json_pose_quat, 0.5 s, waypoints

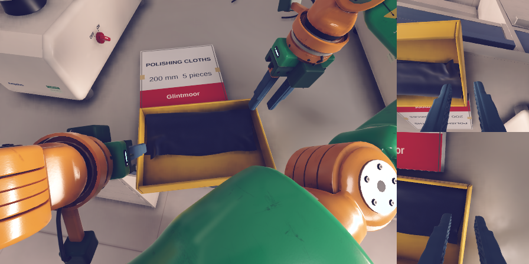R 233 -292 881, 14 10 -99, -46 -87 -15, 30. L 293 -28 885, 41 -31 -86, 48 87 -8, 29. Camera 106 -41 1199, 41 -29 -87, -58 -81 0
{"right": {"position": [0.233, -0.292, 0.881], "rotation": [0.066, -0.966, 0.244, -0.054], "gripper": 0.030}, "left": {"position": [0.293, -0.028, 0.885], "rotation": [0.247, 0.231, 0.935, -0.103], "gripper": 0.029}}

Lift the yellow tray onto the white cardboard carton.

{"right": {"position": [0.235, -0.291, 0.860], "rotation": [0.063, -0.966, 0.244, -0.052]}, "left": {"position": [0.292, -0.032, 0.863], "rotation": [0.247, 0.231, 0.936, -0.103]}}
